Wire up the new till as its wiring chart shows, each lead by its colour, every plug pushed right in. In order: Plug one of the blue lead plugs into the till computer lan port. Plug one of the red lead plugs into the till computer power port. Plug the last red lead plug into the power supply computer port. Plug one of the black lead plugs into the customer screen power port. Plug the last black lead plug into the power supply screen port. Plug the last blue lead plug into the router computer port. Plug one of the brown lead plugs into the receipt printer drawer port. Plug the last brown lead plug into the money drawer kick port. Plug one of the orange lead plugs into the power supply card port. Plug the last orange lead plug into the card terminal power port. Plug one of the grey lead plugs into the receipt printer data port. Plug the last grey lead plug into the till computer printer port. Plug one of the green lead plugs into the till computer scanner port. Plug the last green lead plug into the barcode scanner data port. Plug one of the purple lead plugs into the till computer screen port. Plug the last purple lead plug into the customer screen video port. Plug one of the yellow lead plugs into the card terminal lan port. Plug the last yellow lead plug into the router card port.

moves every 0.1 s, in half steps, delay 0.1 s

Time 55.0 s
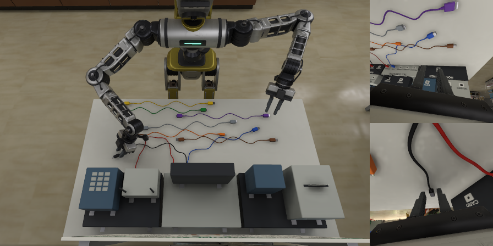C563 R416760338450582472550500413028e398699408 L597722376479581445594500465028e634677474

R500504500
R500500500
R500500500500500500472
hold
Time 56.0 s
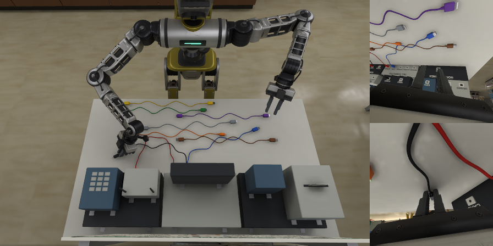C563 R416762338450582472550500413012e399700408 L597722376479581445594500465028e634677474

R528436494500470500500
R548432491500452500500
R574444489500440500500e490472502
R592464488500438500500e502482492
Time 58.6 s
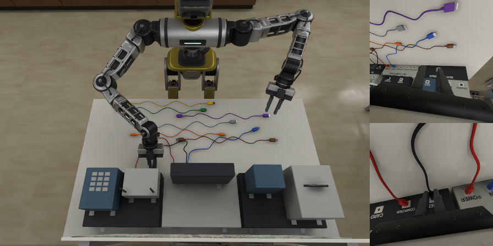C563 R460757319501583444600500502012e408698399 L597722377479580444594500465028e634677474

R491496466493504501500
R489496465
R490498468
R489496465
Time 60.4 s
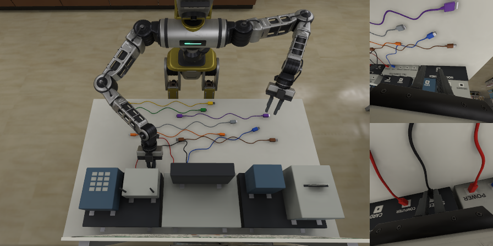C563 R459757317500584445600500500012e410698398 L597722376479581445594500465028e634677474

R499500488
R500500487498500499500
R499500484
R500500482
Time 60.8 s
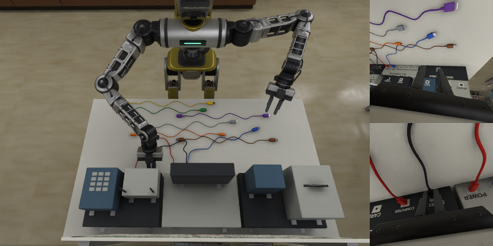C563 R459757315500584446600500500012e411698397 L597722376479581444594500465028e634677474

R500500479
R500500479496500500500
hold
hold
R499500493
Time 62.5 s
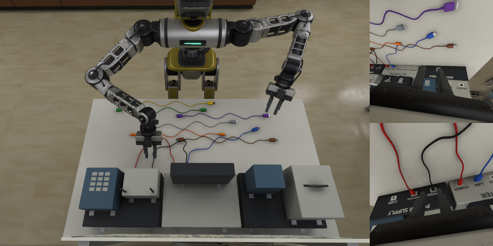C563 R459742332500583444600500500028e400692404 L597722376479581445594500465028e634677474

R499428604
R499440604e470466531
R499452599
R498468580
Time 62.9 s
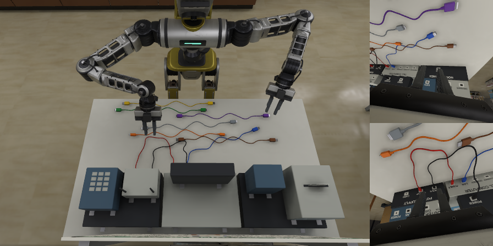C563 R459726354500583444600500500028e392685412 L597722376479581445594500465028e634677474

R500480556
R501490528
hold
R500500500
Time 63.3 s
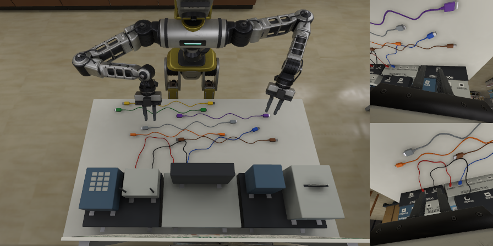C563 R458721367500583444600500500028e389683415 L597722376479581445594500465028e634677474

hold
B500500501
B500500511
B500500528
L502500501 B500500545
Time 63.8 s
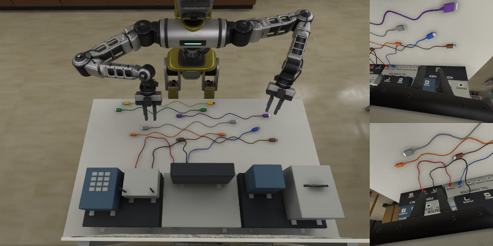C563 R459721366501583444600500501028e390683414 L598722377480581444594500466028e634677476

R503500499 B500500555
L502500501 B500500556
B500500548
B500500532
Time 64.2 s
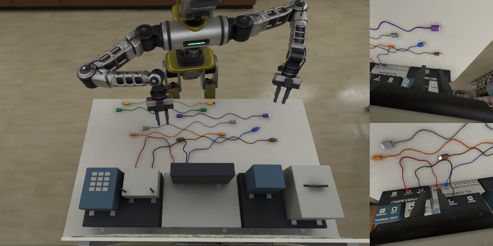C563 R476721360509583445599500516028e399683397 L611722392488581442598500480028e632677495

B500500513
R497500501 L496500498
hold
hold
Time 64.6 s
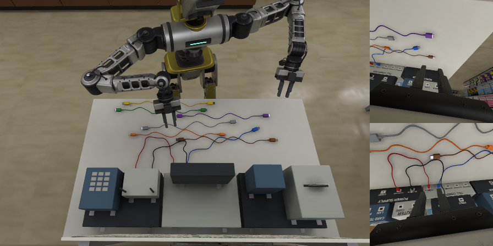C563 R482721358512583446598500522028e404683391 L616722399492581441599500486028e630677502

hold
R523504499500492500500
R549510497500482500500
R581516493500470500500
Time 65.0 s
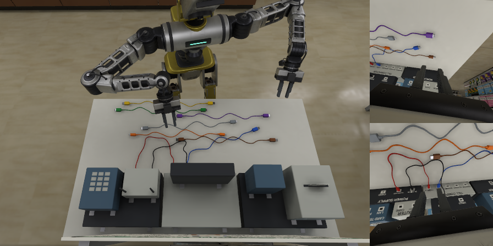C563 R483722359513583446597500524028e404683390 L615722398492581441599500486028e630677502

R603520494500462500503
R616524496498456499500
R622524497498454499500e574514458
R626524501500454500500e582508460
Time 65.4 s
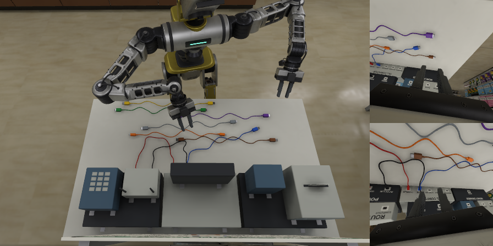C563 R504726357527583451587500549031e418687381 L615722398492581441599500486028e630677502

R627522504499452497500
R626524506499452497500
R623524507498452499503
R622524508498452499500
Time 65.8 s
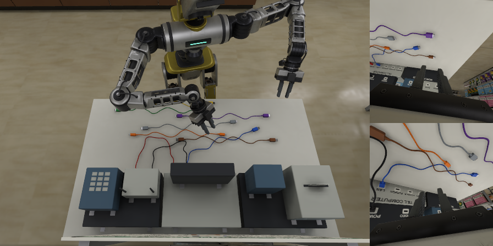C563 R531731358542583463565500576031e436690373 L615722398492581441599500486028e630677502

R622524513501454498500e593506491
R622524522501452498500
R620522530499452497500
R615522543499452497500
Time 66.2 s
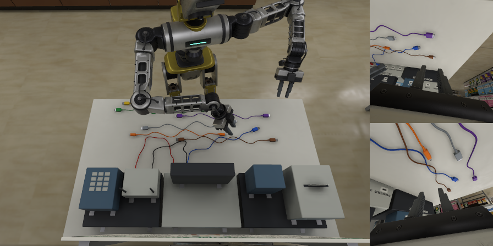C563 R558737361553583480535500594034e457692371 L615722398492581441599500486028e630677502

R608524548499454497503
R593538547501454498500
R573550537501458498500
R545552522498468499500
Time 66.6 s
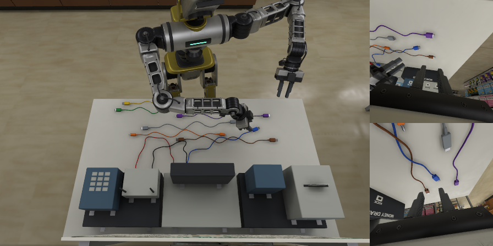C563 R579742369557582497505500600037e478696376 L615722398492581441599500486028e630677502

R519544510498478499500
R505526503
hold
hold
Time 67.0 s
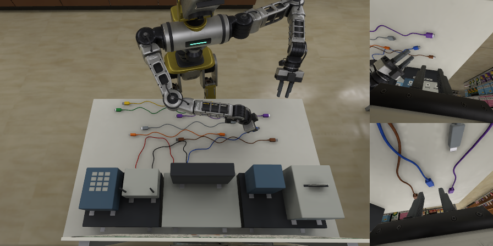C563 R587752373556582510483500599037e485701381 L615722398492581441599500486028e630677502

hold
R505512498500498500500
R512526499
R515536501
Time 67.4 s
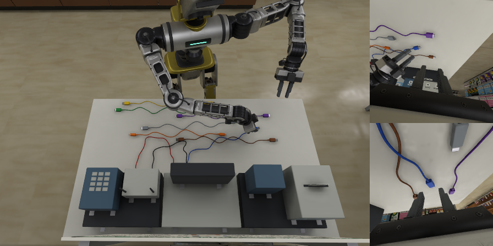C563 R588754373556582510482500598037e486702381 L615722398492581441599500486028e630677502

R513538500500500500500
R510534503
R505526503
hold
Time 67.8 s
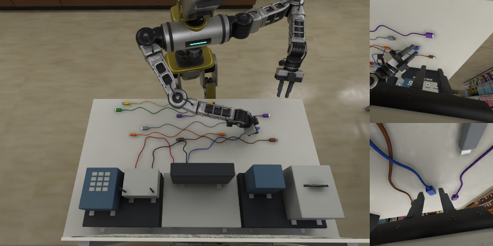C563 R591761374556582510482500598037e490706385 L615722398492581441599500486028e630677502

R501504498
hold
R500500500500500500463
hold
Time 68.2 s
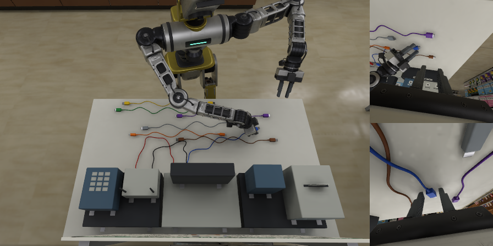C563 R591762374556582510482500598037e491706386 L615722398492581441599500486028e630677502

hold
hold
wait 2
R498480487500504500500e497482489
R496460469500510500500
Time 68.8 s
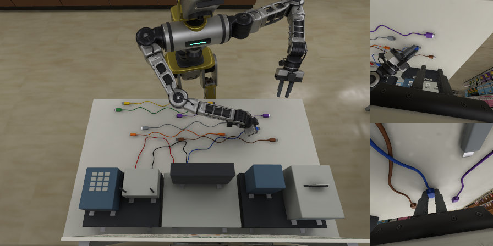C563 R591762374556582510482500598017e491706385 L615722398492581441599500486028e630677502

R493452433500520500500
R484454401502532501500
R467452387500542500500
R445448394500548500500
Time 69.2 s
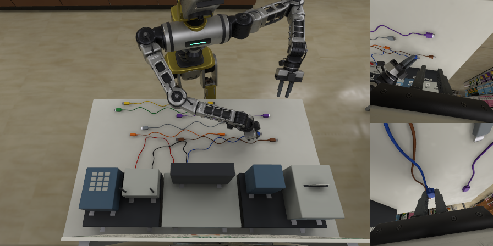C563 R589753360557582502497500600017e490700382 L615722398492581441599500486028e630677502

R417446417500548500500e420462455
R396446445500546500500
R382450467500544500500
R377452485500544500500
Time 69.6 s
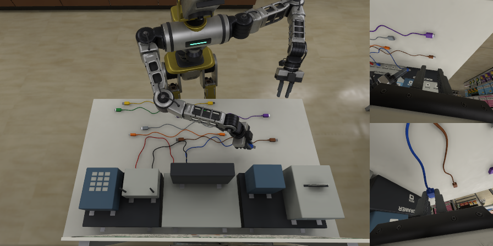C563 R572742342554582482532500595017e473692374 L615722398492581441599500486028e630677502

R375456501502544501500
R373460517502544501500e390470498
R371468522502542501500
R370476519501542503500
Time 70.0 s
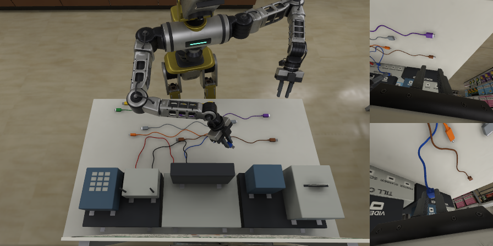C563 R548732340547582467558500582017e448686371 L615722398492581441599500486028e630677502

R366486510501544503500
R363494502501544503500e406492532
R360502498502542501500e406492541
R362504495502542501500e407494548
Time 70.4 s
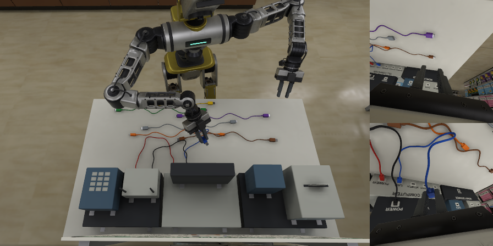C563 R516727343532582452583500556017e426684376 L615722398492581441599500486028e630677502

R362504488501544503500e416498553
R363504481501544503500e423496556
R365506469500544500500e431496558
R375506454500542500500e447494549
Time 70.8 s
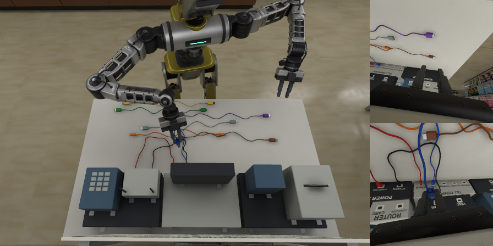C563 R486728341515582445596500526017e407683387 L615722398492581441599500486028e630676502

R402512432501532503500
R436520416501520503500
R468520424500510500500
R491514445
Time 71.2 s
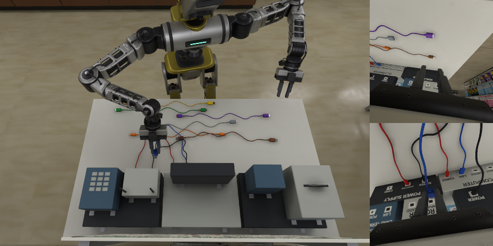C563 R465731327501582443600500502017e401683393 L615722398492581441599500486028e630677502

R500508470
hold
hold
hold
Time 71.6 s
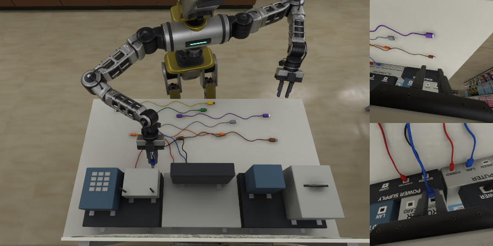C563 R463733320501582443600500501017e403684391 L615722398492581441599500486028e630677502

hold
R501498498
R498496495499500502500
R498496492
R498498490
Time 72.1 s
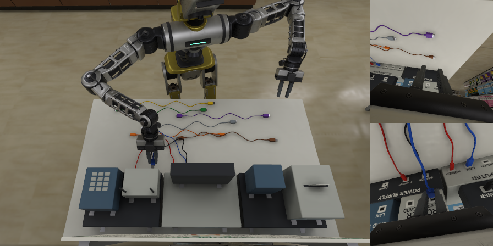C563 R463732319500582443600500501017e403684391 L615722398492581441599500486028e630677502

R499498488498500499500
R501500489
R500500491
R500500491
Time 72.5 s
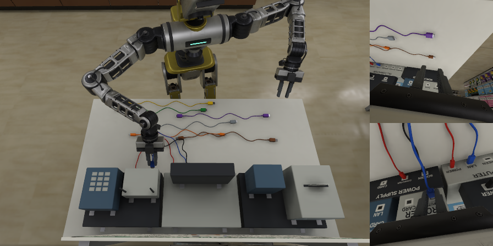C563 R463732317500582442600500501017e404684390 L615722398492581441599500486028e630677502

R499500488
R499500484
R500500479496502500500
R499500477
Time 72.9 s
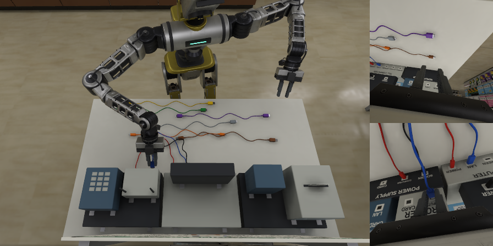C563 R463732317500582443600500501017e405684390 L615722399492580441599500486028e630677502

R499500472
R499500468
R500502496498500499500
R500502500496500500500
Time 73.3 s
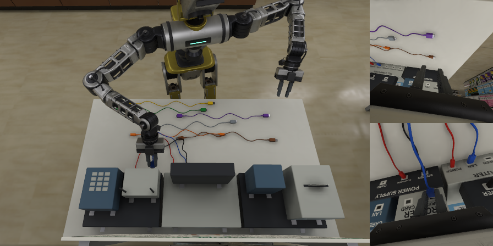C563 R463732315500582443600501500017e405684389 L615722399492580441599500486028e630677502

hold
R499498502500500500500
hold
R498500499
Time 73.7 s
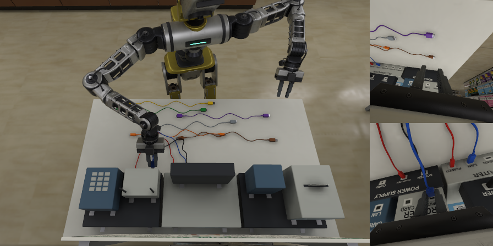C563 R463732316500582442600500501017e405684390 L615722398492581441599500486028e630677502

R500498500496500500500
R499498502491500500500
R501500503489502499500
R501502498489502499500
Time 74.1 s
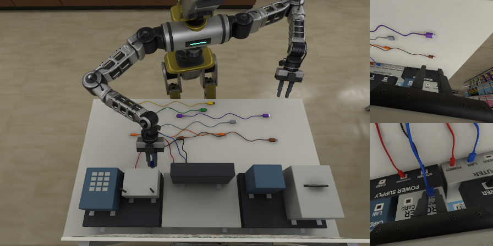C563 R463732316500579439600500500017e404684391 L615722398492581441599500486028e630677502

R500502496488500498500
R499500493489498494500
R499500493494498490500
R499498493499500488500
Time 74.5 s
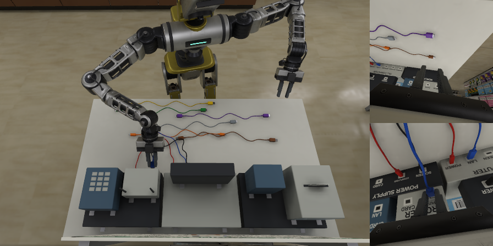C563 R463732315503575433600497501017e403686392 L615722398492581441599500486028e630677502

R500498491504500493500
R500496491511500501500
R501496489517500507500
R499496488518502512500
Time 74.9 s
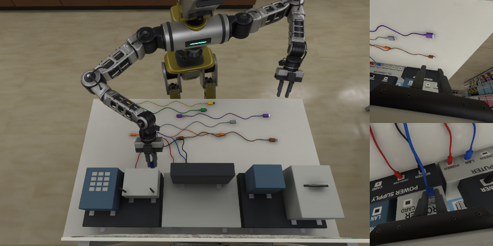C563 R463732315505579439600494501017e402685393 L615722399492581441599500486028e630677502

R500498487517500516500
R500498487511500517500
R501500485504500514500
R501502485494500508500
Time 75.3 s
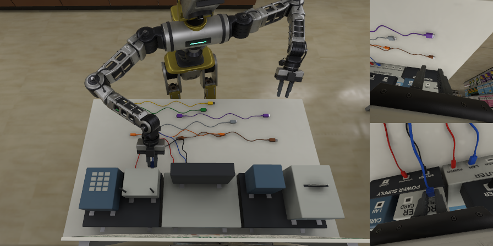C563 R463731315495586449600506500017e408683387 L615722399492580441599500486028e630677502

R499502484487500500500
R500504482480498491500
R499504481477498488500
R500502479480500487500
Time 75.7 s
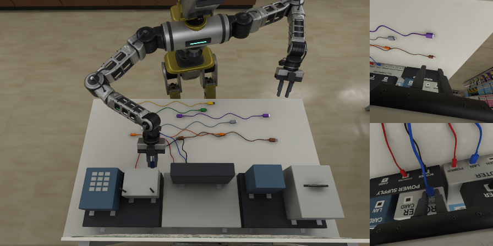C563 R463732315497581442600504501017e407684388 L615722399492580441599500486028e630677502

R501500478490502490500
R500498475500500496500
R501498473504500502500e510492490
Re510492490
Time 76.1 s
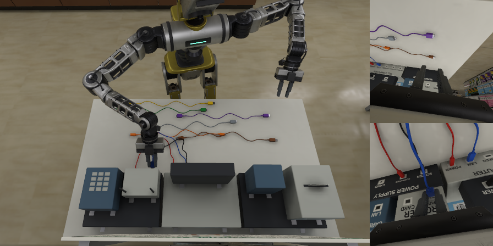C563 R463732315501580440600499501017e404685390 L615722399492580441599500486028e630677502

hold
hold
hold
hold
R501500478489500499500
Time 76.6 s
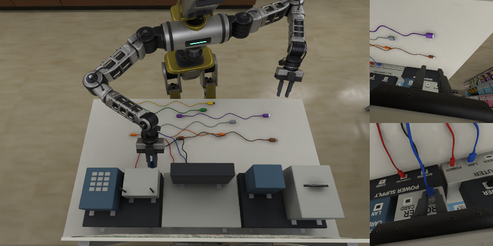C563 R463732315500582442600501500017e405684389 L615722399492580441599500486028e630677502

R500500482488500498500
R500500487486502497500
R498500490488502498500
R498498495487500500500
